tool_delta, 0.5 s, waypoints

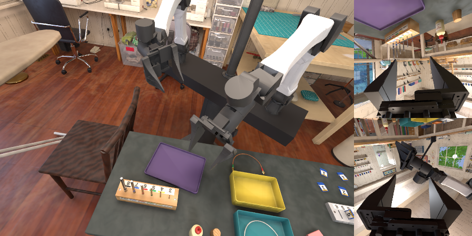R 14 320 467, 56 7 -83, 82 -20 54, 75. L 105 396 237, -59 57 -57, 69 0 -72, 75. Camera 547, 7 72 69, 100 -9 0

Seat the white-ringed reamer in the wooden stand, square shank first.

done
